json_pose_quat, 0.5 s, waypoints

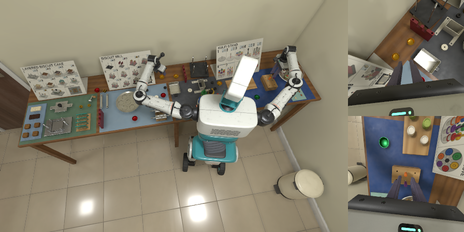R 586 -466 947, 0 0 -100, 98 21 0, 32. L 505 456 964, 33 -18 -93, -47 -88 0, 26. Base. Camera -494 247 2175, 45 6 -89, 10 -100 -2
{"right": {"position": [0.586, -0.466, 0.947], "rotation": [0.000, -0.628, -0.778, -0.001], "gripper": 0.032}, "left": {"position": [0.505, 0.456, 0.964], "rotation": [0.048, 0.952, -0.240, 0.184], "gripper": 0.026}, "base": [0.000, 0.000, 0.000]}

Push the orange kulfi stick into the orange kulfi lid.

{"right": {"position": [0.582, -0.459, 0.900]}, "left": {"position": [0.505, 0.457, 0.964]}}
